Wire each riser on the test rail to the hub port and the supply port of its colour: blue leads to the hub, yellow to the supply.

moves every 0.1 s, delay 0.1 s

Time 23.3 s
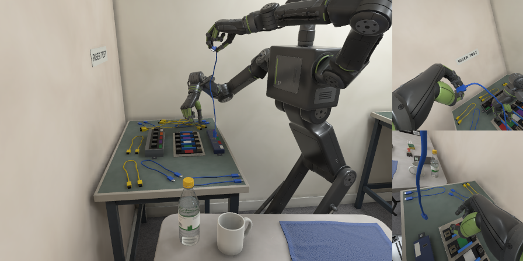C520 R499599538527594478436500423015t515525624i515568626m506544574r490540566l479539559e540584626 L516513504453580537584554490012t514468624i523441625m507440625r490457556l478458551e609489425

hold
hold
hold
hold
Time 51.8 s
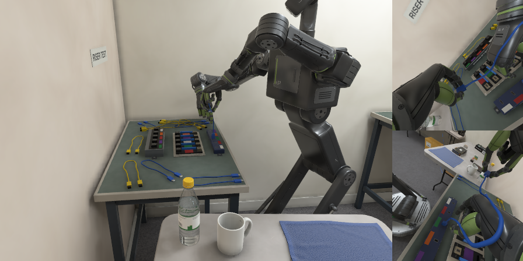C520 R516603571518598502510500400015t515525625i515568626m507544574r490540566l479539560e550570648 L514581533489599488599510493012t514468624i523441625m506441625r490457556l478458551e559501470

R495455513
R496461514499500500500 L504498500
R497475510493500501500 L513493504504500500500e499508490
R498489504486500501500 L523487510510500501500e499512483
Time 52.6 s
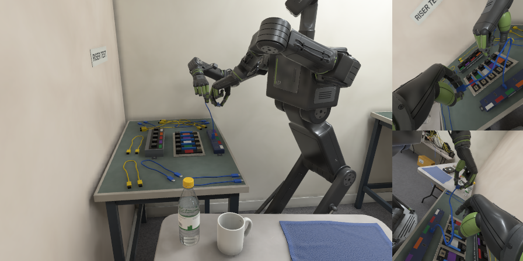C520 R512583577515593468509466406015t515525625i515568626m507544574r490540566l479539560e559573652 L527575543487599510599513496013t515468624i523441625m507441625r490457556l478458551e558506466

R496499500471501503500 L499514539518499499500e480566504
R497501497471501503500 L483523530519498499500e486575498
R498502495472501503500 L473525515518498499500e495562491
R500503496475501502500 L472522503515498499500e503544486
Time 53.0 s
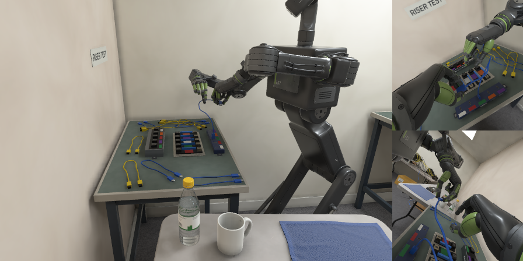C520 R509582575510571431510430429015t515525625i515568626m507544574r490540566l479539560e567589643 L525583560489593536599511501013t515468624i523441625m507441625r490457556l478458551e553533466

R502502497481501502500 L477516495511499500500e505527485
R502503497486500502500 L484512494507499500500
R501502493492500501500 L492504496504500500500
R501505489497500500500
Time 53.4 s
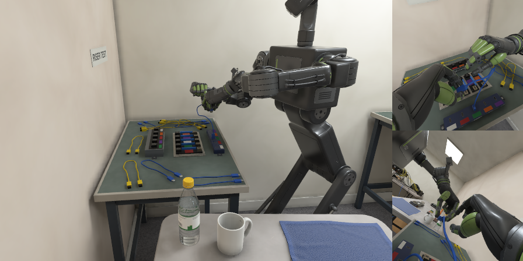C520 R509583573508551414511414450015t515525625i515568626m507544574r490540566l479539560e571597635 L515589559489587548599510505013t515468624i523441625m507441625r490457556l478458551e554541461

R501503491 L500499499
hold
hold
R502499499
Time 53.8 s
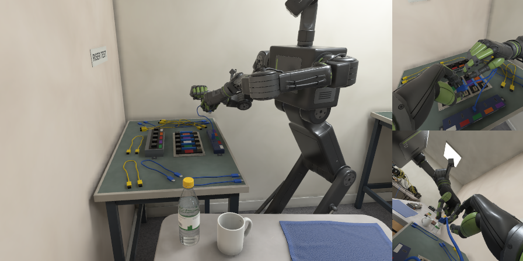C520 R509584570508550414511414451015t515525625i515568626m507544574r490540566l479539560e570598634 L515589559489586549599510504013t515468624i523441625m507441625r490457556l478458551e554541461

hold
hold
R506505494499499500500
R510512489499499501500 Lt500487496i500505499
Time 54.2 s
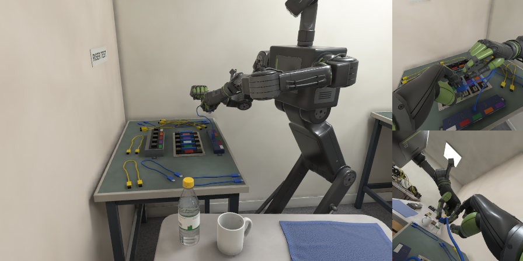C520 R510585569508549413512413452015t515525625i515568626m507544574r490540566l479539560e571598633 L515589559489587549599510504013t515468624i523441625m507441625r490457556l478458551e554541461

R511513487499499501500
R511510489499499501500
R510507492
R508504494
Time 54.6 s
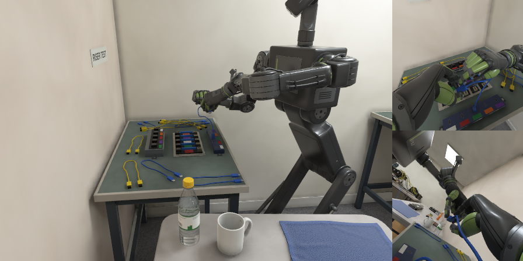C520 R514590565509548413513413453015t515525625i515568626m507544574r490540566l479539560e575601630 L515589559489587549599510504013t515468624i524441626m507441625r490457556l478458551e554541461

hold
hold
R501499500
Rt500506500i500494500
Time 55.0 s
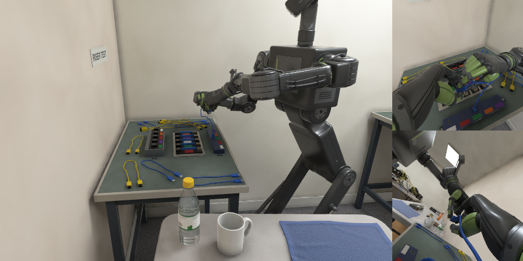C520 R515591564509548413513413453015t515525625i515568626m507544574r490540566l479539560e575601630 L515589559489587549599510504013t514468624i524441626m507441625r490457556l478458551e554541461

hold
Rt500506500i500494500
Rt500505500i500494500
Rt500505500i501494500
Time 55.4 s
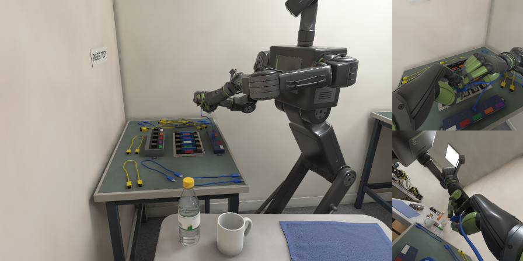C520 R515591564509548413513413453005t515533625i515561626m507544574r490540566l479539560e576601630 L515589559489587549599510504013t514468624i524441626m507441625r490457556l478458551e554541461

Rt500505500i501493500
Rt500506500i500498500
Rt500506500i500499499
Rt500505498i501491498l500500499
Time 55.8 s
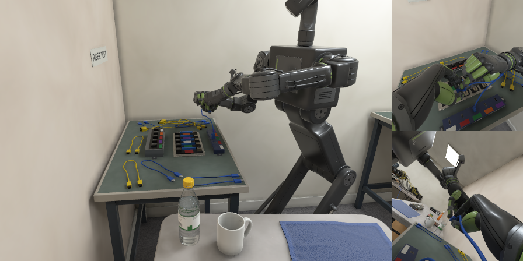C520 R515591564509548413513413453000t515537625i516559626m507544574r490540566l479539560e575601630 L515589559489587549599510504013t514468624i524441626m507441625r490457556l478458551e554541461

Rt501510496i503485496m500500497r500500498l500500498 Lt502487496i499506498
Rt502515494i504479493r500500497l500500497
Rt501516494m500500497
Rm500500497r500500497l501500497
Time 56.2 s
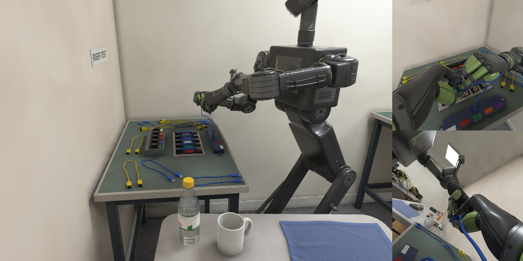C520 R515591564509548413513413453000t514538625i520555627m507544571r491540563l479539557e575601630 L515589559489587549599510504007t515465623i524444625m507444624r490457556l478458551e554541461

Rm500500497r500500497
Rm500500497l500500498 Lm499503499
Rm500500497r499500497l500500498 Lt503489497
hold
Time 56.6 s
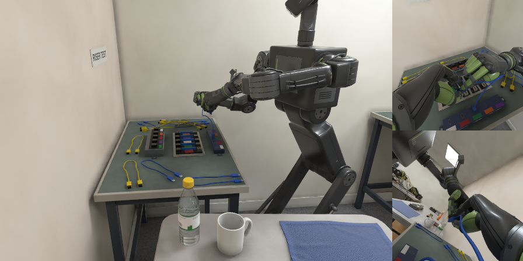C520 R515591564509548413513413453000t514538624i520555627m507544567r490540560l479540554e575601630 L515589559489587549599510504006t514465623i524444625m506445624r490457556l478458551e554541461

Rm500500497r500501497l500501498 Li499504499
hold
Rm500500497l500501498
Rm500501498r499501499 Lt504489497
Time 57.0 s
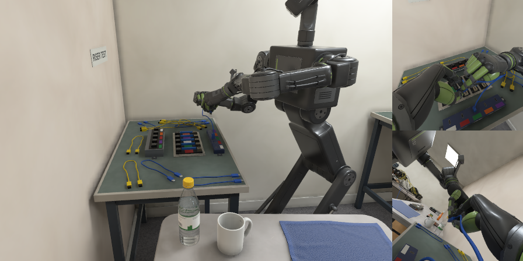C520 R515591564509548413513413453000t514538624i520555627m507544564r491541557l479541552e575601630 L515589559489586549599510504005t514465623i523444625m506445624r490457556l478458551e554541461

Lt503492498i499503499m500501500
Lt501498500i500501500
Rr500502499l500501499 Lt500501500i500499500m500499500
Lt500503500i500496500m500496500
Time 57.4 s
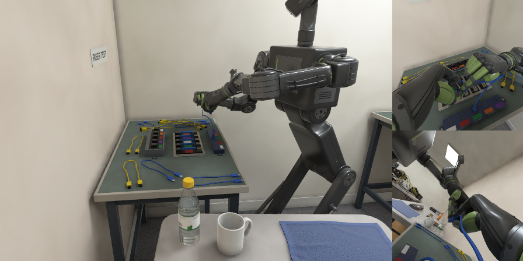C520 R515591564509548413513413453000t513538624i521555627m507545563r490542556l478541551e576601630 L515589559489586549599510504008t513467624i523444625m506445624r490457556l478458551e554541461

Lt501504499i500493500m500493500
Lt501508500i500489501m500488501r500502503l500500503
Lt502508500i500492500r500502506l501502505
Lt501504500r500501504l501502506
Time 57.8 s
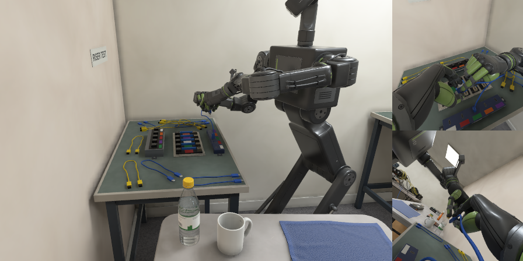C520 R515591564509548413513413453000t511539624i521555627m507545563r490543556l478542550e576601630 L515589559489586549599510504027t514475624i523433625m506433625r490459559l478459554e554541461

Lt501500500m501498501r500500502
Lr500500502l500500502
L502497499l500500502
L503491495r500500502
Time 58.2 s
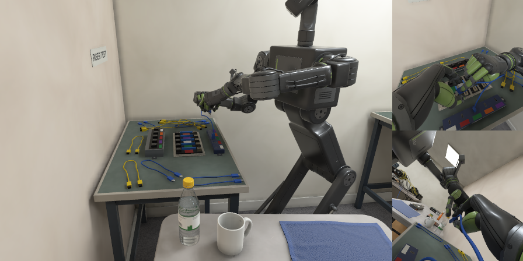C520 R515591564509548413513413453000t511539624i521555627m507545563r490543556l478542550e576601630 L515589559489587549599510504029t515475624i523432625m507431626r490459563l478460558e554541461

L503483490r500500502
L504477486r500500502l500501501
R501497501502500501500 L506474484r500500502
R497491508508500500500e492488516 L508477480l501501500
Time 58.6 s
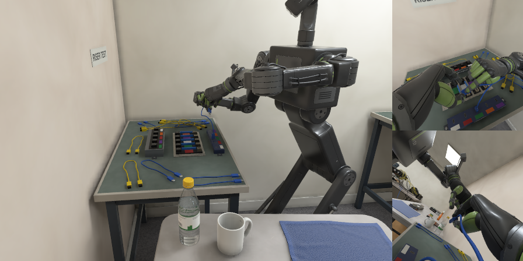C520 R515591564509549413514413452000t511539624i521555627m507545563r490543556l478542550e575601630 L516580554489586549599510504028t515475624i523432625m507431626r490459565l478461560e556535455

R490486516515500500500e483478526 L509480477
R478485519521501500500e470469528 L510481474
R469490515526501500500 L511481474
R464503502528501499500 L509484478
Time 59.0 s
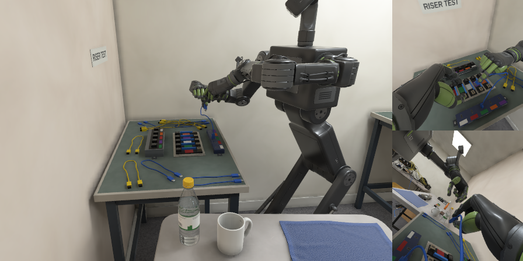C520 R506587572508572431513431429000t511539624i521555627m507545563r490543556l478542550e564589641 L520572544489586549599510505028t515475624i523432625m507431626r490459566l479461559e562529445

R465517488529501499500 L507489484
R472528477530502500500 L504494492
R481533471530502500500
R491534469528501500500 L502499500
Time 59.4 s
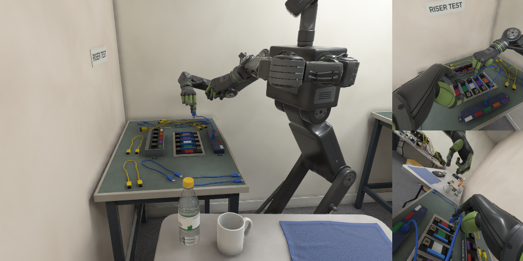C520 R493599566509595469511468406000t511539624i521555627m507545563r490543556l478542550e546580638 L521569540489586549599510504028t515475624i523432625m507431626r490459566l479461559e565527441

R498532470525501500500
R502526475520501501500
R503519480514501501500
R505517483508500500500
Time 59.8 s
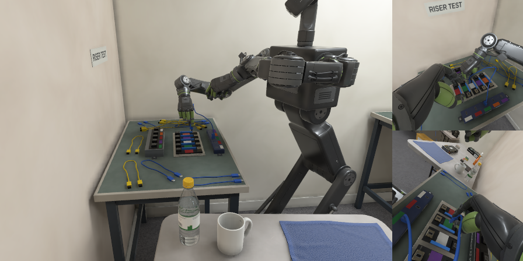C520 R492611557508600498510498400000t511539624i521555627m507545563r490543556l478542550e538580629 L521569540489586549599510504028t515475624i523432625m507431626r490459566l479461559e565527441

R507517485503500500500
R511512492
R515505498
R516501501
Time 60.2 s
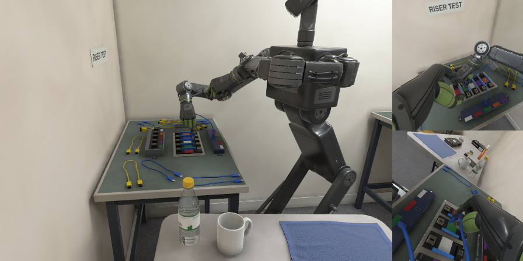C520 R496616554509600501510500400000t511539624i521555627m507545563r490543556l478542550e540583627 L521569540489586549599510504028t515475624i523432625m507431626r490459566l479461559e565527442

R516501501
R511502501
R506502500
R503502499
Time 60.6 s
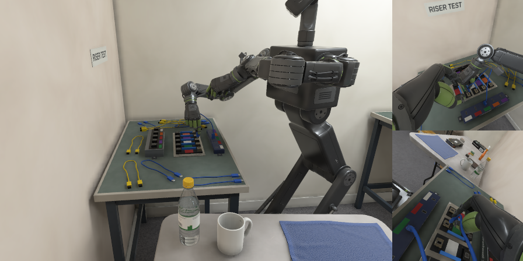C520 R500617554508600501510500400000t511539624i521555627m507545563r490543556l478542550e542583630 L521569540489586549599510504028t515475624i523432625m507431626r490459566l479461559e565527441

R502501499
hold
hold
R501499500500501500500
R501499500499506500500
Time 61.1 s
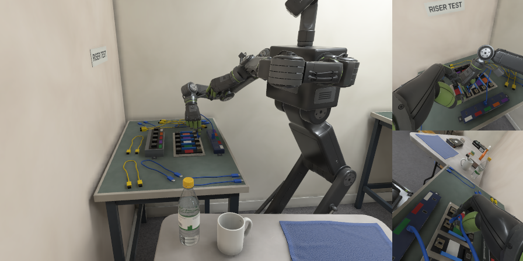C520 R501618554509600501510500400000t511539624i521555627m507545563r490543556l478542550e542583630 L521569540489586549599510504028t515475624i523432625m507431626r490459566l479461559e565527441

R501499501497512499500
R501499501496514499500
R501499501497514499500
R500499501497514499500
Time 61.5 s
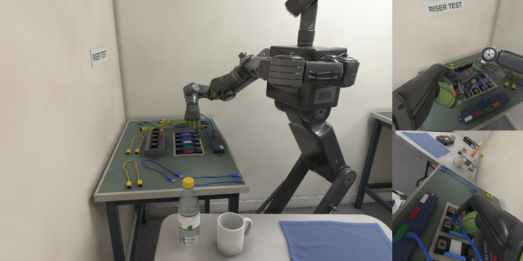C520 R501618554509599495493496400000t511539624i521555627m507545563r490543556l478542550e547584634 L521569540489586549599510504028t515475624i523432625m507431626r490459566l479461559e565527441

R500499501497513499500
R501499500498508500500
R502499500499504500500
hold
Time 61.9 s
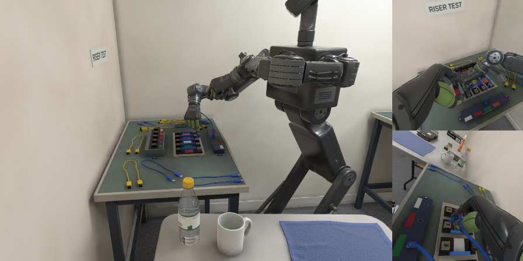C520 R500618554509599490478492403000t511539624i521555627m507545563r490543556l478542550e550585636 L521569540489586549599510504028t515475624i523432625m507431626r490459566l479461559e565527441

hold
hold
R501503500500506500500
R500506500500512499500
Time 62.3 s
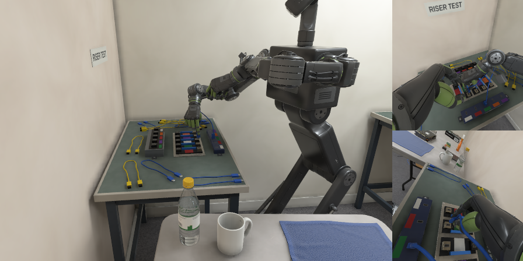C520 R500619555509599489474492404000t511539624i521555627m507545563r490543556l478542550e551585637 L521569540489586549599510504028t515475624i523432625m507431626r490459566l479461559e565527441

R501507501500515499500
R501507500500514499500
R501507500500509500500
R501506499
